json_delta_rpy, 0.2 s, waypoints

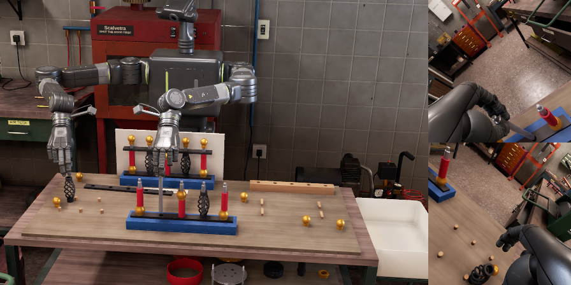R 543 -331 1015, 4 6 -100, 98 17 6, 68, tips 14 5 125, 24 88 125, 7 88 125, -10 41 66, -21 39 60. L 673 1 1077, 9 0 -100, -100 -1 -9, 2, tips 16 -38 125, 24 -54 125, 6 -56 126, -10 -43 56, -22 -41 51. Base. Camera 2193 250 1755, -93 -6 -35, -7 100 3

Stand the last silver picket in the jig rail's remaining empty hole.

{"right": {"position": {"x": -0.1, "y": 0.1, "z": 0.1}, "grip": 0.72, "thumb": {"thumb_x": 0.1, "thumb_y": 0.1, "thumb_z": -0.1}, "index": {"index_x": 0.0, "index_y": 0.1, "index_z": 0.0}, "middle": {"middle_x": 0.0, "middle_y": -0.7, "middle_z": 0.0}, "ring": {"ring_x": 0.0, "ring_y": 0.0, "ring_z": -0.5}, "little": {"little_x": 0.2, "little_y": 0.1, "little_z": 0.0}}, "left": {"position": {"x": 1.6, "y": 1.2, "z": -4.8}, "grip": 0.00, "thumb": {"thumb_x": 1.7, "thumb_y": -12.8, "thumb_z": -4.2}, "index": {"index_x": -1.8, "index_y": 6.6, "index_z": -2.3}, "middle": {"middle_x": -0.3, "middle_y": 5.3, "middle_z": -2.3}, "ring": {"ring_x": -0.2, "ring_y": 0.5, "ring_z": 0.0}, "little": {"little_x": 0.4, "little_y": 0.0, "little_z": -0.1}}, "base": {"forward": 0.0, "left": 0.1, "turn_left": 0.0}}
